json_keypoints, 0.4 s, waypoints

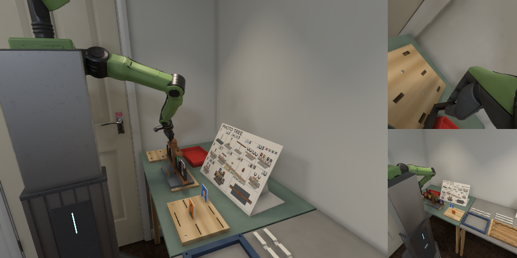R 309 -552 100, -3 -36 -93, 100 -8 0, 0, tips 15 33 125, 17 52 126, 7 44 69, -10 38 58. Base. Camera -934 -140 558, 87 -40 -28, -43 -90 -3
{"arm": {"points": [311.8, -508.8, 212.2, 298.7, -551.3, 100.3, 318.6, -552.9, 100.4], "thumb": [15.0, 33.5, 124.9], "index": [17.1, 51.7, 125.6], "middle": [6.5, 43.9, 69.2], "ring": [-9.8, 37.9, 58.5]}, "base": [0.0, 0.0, 0.000]}

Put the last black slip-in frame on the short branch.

{"arm": {"points": [367.6, -407.9, 310.2, 363.0, -479.2, 213.3, 382.9, -477.2, 212.9], "thumb": [16.7, 49.4, 119.8], "index": [18.5, 41.5, 121.9], "middle": [6.5, 43.9, 69.7], "ring": [-9.8, 37.9, 58.4]}, "base": [0.1, 0.0, 0.000]}
